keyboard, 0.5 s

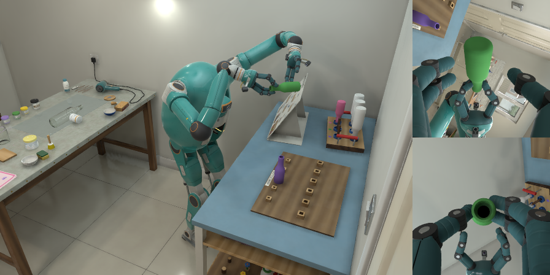R 292 615 1452, 93 30 -23, -18 89 42, 16, tips 0 -15 145, 12 17 146, -12 19 147. L 393 595 1528, -17 40 -90, 18 -88 -43, 66, tips 0 42 145, 12 -41 147, -12 -40 146. Base. Camera 1037, -1 51 86, 100 1 0

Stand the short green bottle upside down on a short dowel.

R> x15 B 0 5 -3.5
